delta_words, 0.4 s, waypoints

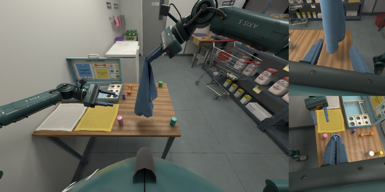R 25 152 406, -71 68 19, 1 -25 97, 2. L -172 355 371, 94 33 9, 0 26 -97, 59. Base. Head 0 42. Camera 608, 0 67 74, 100 0 0

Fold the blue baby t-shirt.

R right 0 close 2 L right 0 tipaway 0 B500500500
